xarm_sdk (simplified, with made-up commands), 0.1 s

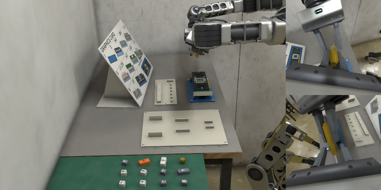R 464 64 127, -37 60 -71, 85 53 0, 44. L 447 91 146, 37 -61 -70, -92 -16 -36, 22. Base. Camera -238 1463 722, 53 -71 -46, -82 -57 -7
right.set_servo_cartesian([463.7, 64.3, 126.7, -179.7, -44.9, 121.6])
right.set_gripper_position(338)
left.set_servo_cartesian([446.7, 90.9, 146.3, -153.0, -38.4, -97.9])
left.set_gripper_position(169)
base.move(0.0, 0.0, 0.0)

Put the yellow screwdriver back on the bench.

right.set_servo_cartesian([462.2, 67.6, 122.7, -179.7, -44.8, 121.4])
left.set_servo_cartesian([446.5, 90.7, 146.5, -153.0, -38.4, -97.9])
left.set_gripper_position(4)
